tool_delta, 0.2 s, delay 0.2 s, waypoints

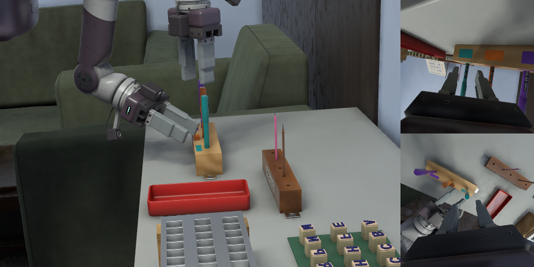R -21 277 1206, 0 100 0, 66 0 -75, 40. L -50 391 1230, 82 45 -37, 41 0 91, 40. Base. Camera 466, -2 31 95, 100 6 0

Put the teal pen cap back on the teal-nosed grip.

R481491475500500507500 L491497466500511500500 B500499500
